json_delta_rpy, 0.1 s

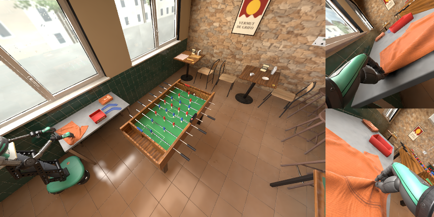R 470 -3 59, 22 2 -97, 97 11 22, 0, tips 16 41 124, 23 53 127, 3 48 126, -13 47 121, -28 49 109. L 323 345 40, 41 2 -91, -91 -6 -41, 0, tips 15 -38 126, 22 -52 126, 9 -53 126, -13 -47 121, -28 -49 109. Base. Camera 796 -1573 1436, 48 46 -74, 64 -76 -6

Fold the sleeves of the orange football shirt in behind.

{"right": {"position": {"x": 0.8, "y": -0.2, "z": 0.1}, "rotation": {"roll": 0.7, "pitch": -2.5, "yaw": 0.0}}, "left": {"position": {"x": -0.4, "y": -0.5, "z": 0.3}, "rotation": {"roll": -0.2, "pitch": -0.6, "yaw": -0.2}}}
